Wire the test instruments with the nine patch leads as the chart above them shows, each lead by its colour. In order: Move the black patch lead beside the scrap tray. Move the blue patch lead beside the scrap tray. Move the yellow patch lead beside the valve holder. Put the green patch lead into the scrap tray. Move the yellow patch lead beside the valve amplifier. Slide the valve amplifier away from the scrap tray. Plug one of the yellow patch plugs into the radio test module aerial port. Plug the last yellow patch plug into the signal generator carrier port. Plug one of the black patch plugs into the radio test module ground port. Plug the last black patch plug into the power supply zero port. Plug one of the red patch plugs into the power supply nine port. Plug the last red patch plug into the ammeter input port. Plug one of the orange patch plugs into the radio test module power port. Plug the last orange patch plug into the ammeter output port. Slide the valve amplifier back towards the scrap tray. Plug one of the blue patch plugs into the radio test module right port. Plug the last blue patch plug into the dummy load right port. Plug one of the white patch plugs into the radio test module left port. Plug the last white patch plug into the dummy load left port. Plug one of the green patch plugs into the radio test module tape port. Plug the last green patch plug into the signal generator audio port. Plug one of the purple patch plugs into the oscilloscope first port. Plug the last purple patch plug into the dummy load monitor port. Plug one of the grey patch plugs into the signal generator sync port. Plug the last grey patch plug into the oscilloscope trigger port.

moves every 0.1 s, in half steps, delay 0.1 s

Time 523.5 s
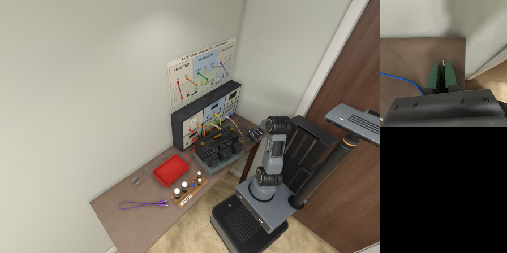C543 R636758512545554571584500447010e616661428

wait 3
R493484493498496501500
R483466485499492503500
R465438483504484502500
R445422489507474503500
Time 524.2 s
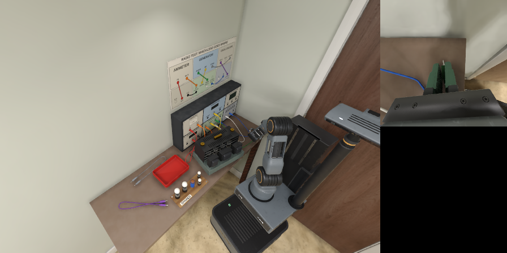C543 R635755510542555572586500449010e616659424

R423414500507466503500
R410416512506462501500
R398420519506458501500
R392422518507456503500
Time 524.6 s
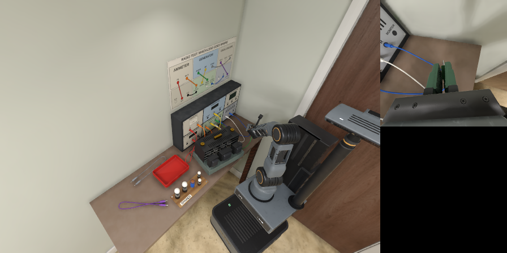C543 R620738510525552582595503469010e616655406

R391424512507458503500
R391422505507458503500
R389420499507456503500
R389418492508456504500
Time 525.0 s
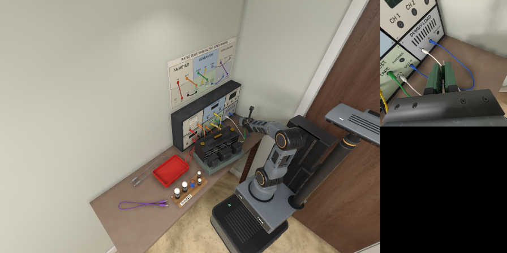C543 R595720513495548588600506503010e618655396

R388428483508456504500
R383438472505454504500
R372460458499450506500
R364482450492448503500
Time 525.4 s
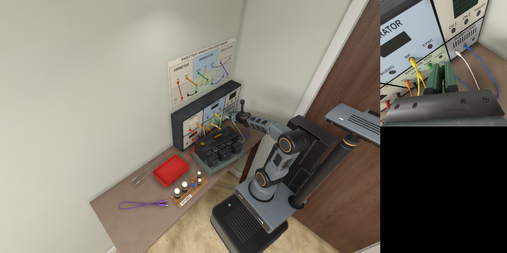C543 R571706509466544583594508535010e619655394

R369514457487448499500
R382540470485450495500
R413548488486462497500
R446540502487474499500
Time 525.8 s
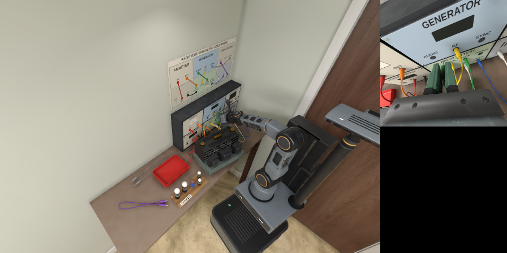C543 R546710501440551562576511564010e615655402

R476524507
R493510504497496499500
hold
hold
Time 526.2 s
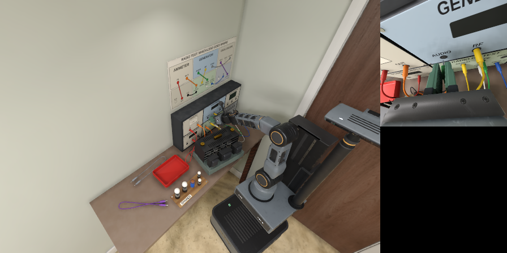C543 R541714502436554555570514570010e613655406

hold
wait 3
R499500503
R499498506
R496498508
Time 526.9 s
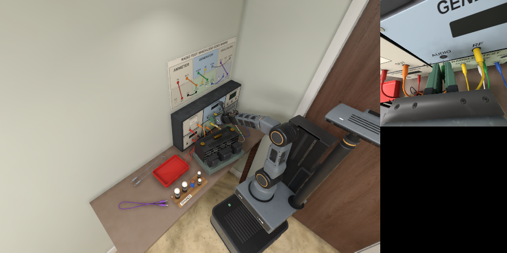C543 R541715502436554555571514570010e613655407

R493498507
R491500508
R491500508
R494500506
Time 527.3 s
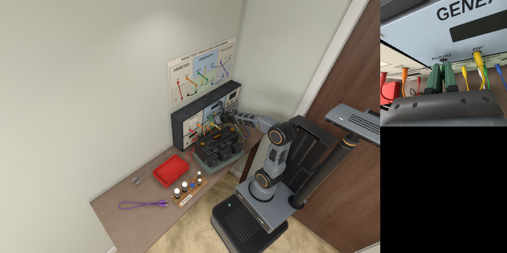C543 R540714504436554555571514570010e611656409

hold
hold
R494500506
R488500510
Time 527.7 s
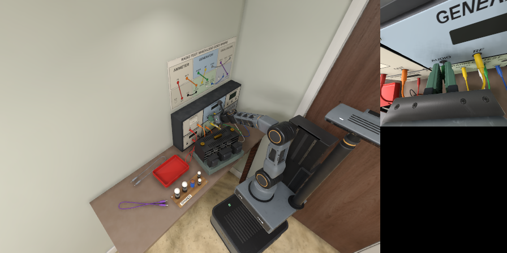C543 R539715504436554554571514570010e611656409

R486500514
R486498514
R482498517
R480500518
